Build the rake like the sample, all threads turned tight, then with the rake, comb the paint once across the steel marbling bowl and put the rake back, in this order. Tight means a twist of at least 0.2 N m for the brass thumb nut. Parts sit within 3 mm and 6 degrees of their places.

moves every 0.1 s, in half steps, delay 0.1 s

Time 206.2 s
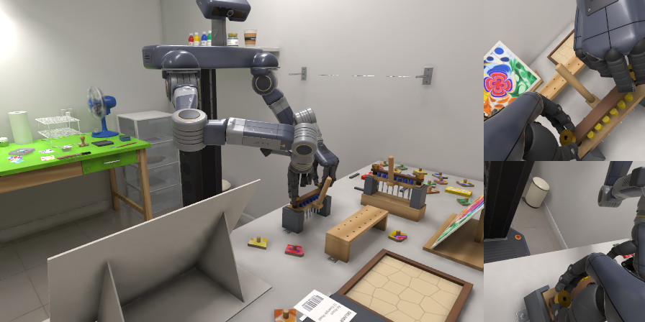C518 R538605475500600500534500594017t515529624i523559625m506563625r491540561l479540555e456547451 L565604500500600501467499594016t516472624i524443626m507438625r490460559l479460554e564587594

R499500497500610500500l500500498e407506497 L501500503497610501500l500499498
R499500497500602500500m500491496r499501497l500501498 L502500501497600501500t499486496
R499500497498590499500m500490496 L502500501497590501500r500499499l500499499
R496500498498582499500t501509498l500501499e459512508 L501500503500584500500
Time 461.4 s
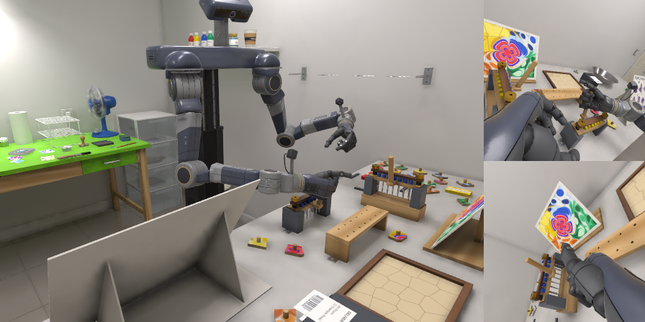C518 R574593489569496573571527435000t556599578i523544557m505544557r488541546l472541556e453597508 L585581539424548456450500586025t515481624i515426625m507456574r490460566l479461559e552589624

hold
R497498501500500500500i500502498m500502497r500501499
Rt501500500i499500509m500500510r501497512l500500506
Rt502499500i499510532m500511536r501503536l499511526
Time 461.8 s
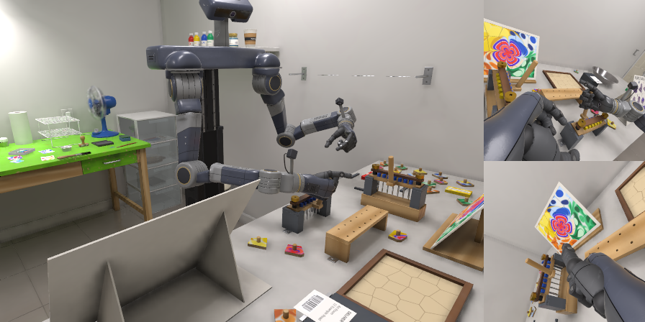C518 R574592488569495572570527434000t556599578i522543562m505543563r488538552l472541559e452597508 L585581538424548456450500586025t515481624i515426625m507456574r490460566l479461559e552589624

Rt507497501i500534546m500534550r500527554l498522532
R499500502i501536536m500537540r498537545l497523525
Rt506498501
Rt504498501i501511503m500513505r499515506l499508504
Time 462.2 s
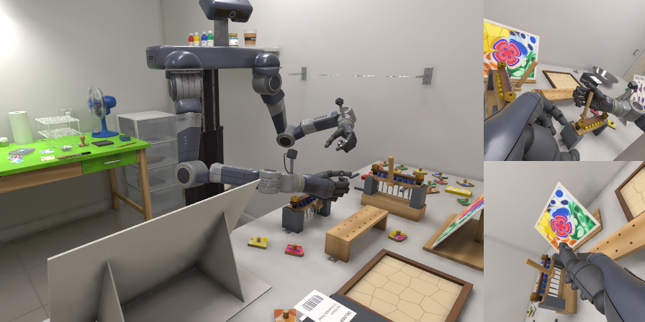C518 R574593488569496572570527435000t563596579i523578604m505579610r487572604l469564590e453597508 L585581538424548456450500586025t515481624i515426625m507456574r490460566l479461559e552589624

Rt502499501i500504501m500507501r500508502l499505502
hold
Rm500502500r500504501
Rl500501500
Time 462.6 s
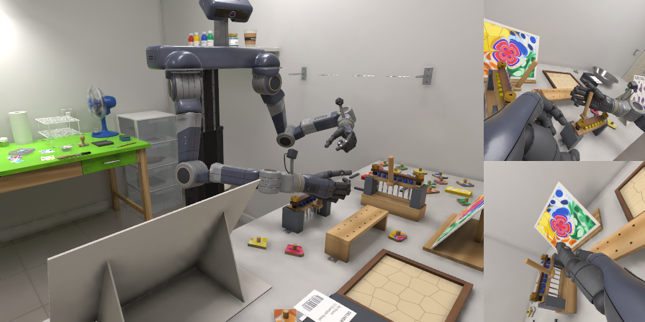C518 R574593488569496572570527435000t565595580i523580605m505584611r487578606l468568591e453597508 L585581538424548456450500586025t515481624i515426625m507456574r490460566l479461559e552589624

hold
hold
R494500493
R491502481
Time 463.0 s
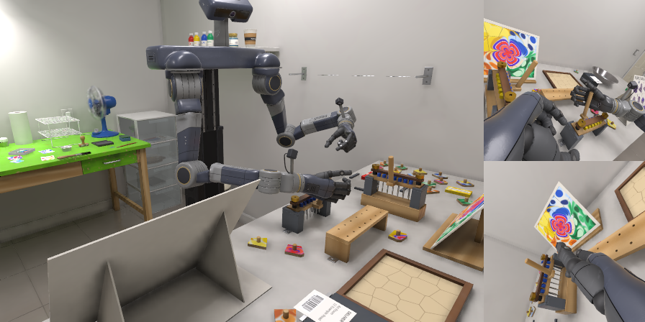C518 R573593487569496573571527435000t564595580i523580605m505584611r487578606l468569591e453597508 L585581538424548456450500586025t515481624i515426625m507456574r490460566l479461559e552589624

R488504468t500501499
R484504458
R478502451e498494475
R474492446
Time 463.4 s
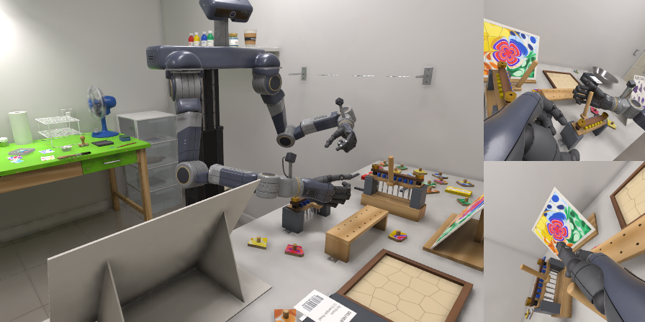C518 R570594478569496572570527435000t564596579i523580605m505584611r487578606l468569591e453596505 L585582538424548456450500586025t515481624i515426625m507456574r490460566l479461559e552589624

R467468452t500499501
R464442464
R463428475
R463422479
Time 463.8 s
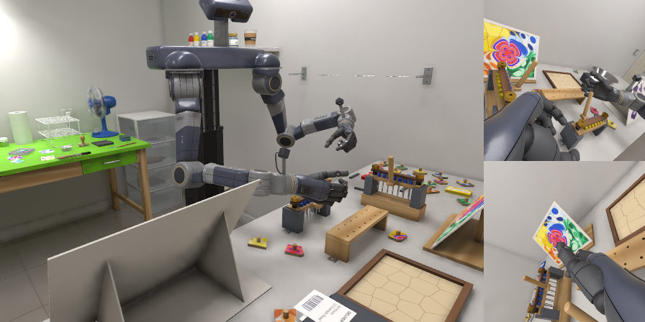C518 R564583471569496572570528434000t564595580i523580605m505584611r487578606l468569591e451595501 L585581538424548456450500586025t515481624i515426625m507456574r490460566l479461559e552589624

R464420482
R464420482
R466422483
R468428483e492486468
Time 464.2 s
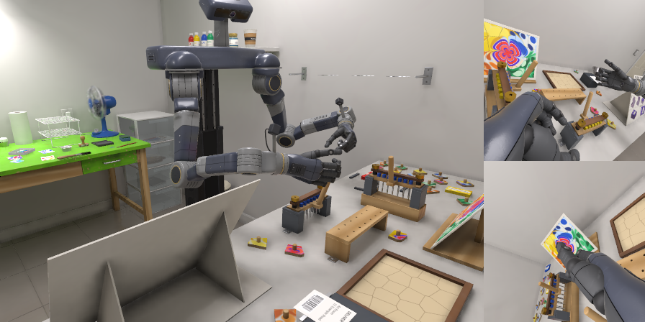C518 R556566466569496572570528434000t565595580i523580605m505584611r487578606l468569591e450594497 L585581538424548456450500586025t515481624i515426625m507456574r490460566l479461559e552589624

R473442488e492486470
R480458491
R490476498
R496492500
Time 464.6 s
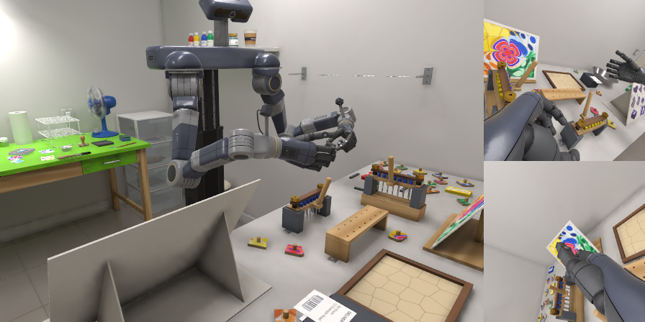C518 R552557464569496572570528434000t565595580i523580605m505584611r487578606l468569591e449591492 L585581538424548456450500586025t515481624i515426625m507456574r490460566l479461559e552589624

hold
hold
hold
hold
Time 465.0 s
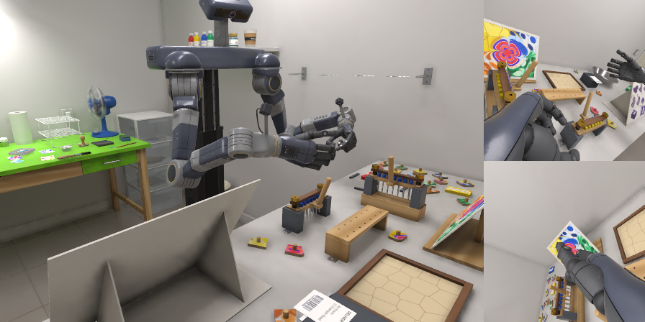C518 R552557464569496572570527435000t565595580i523580605m505584611r487578606l468569591e449591492 L585581538424548456450500586025t515481624i515426625m507456574r490460566l479461559e552589624

hold
hold
hold
hold
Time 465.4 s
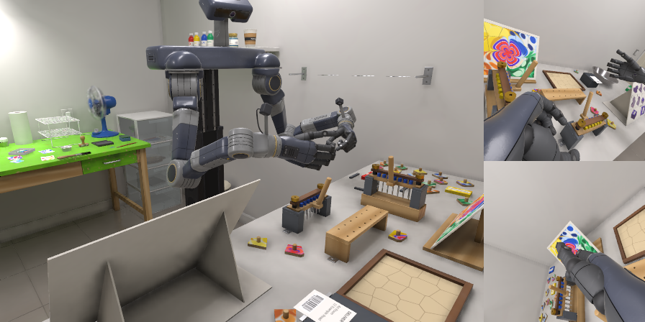C518 R552557464569496572570528435000t565595580i523580605m505584611r487578606l468569591e449592492 L585581538424548456450500586025t515481624i515426625m507456574r490460566l479461559e552589624

hold
hold
hold
hold
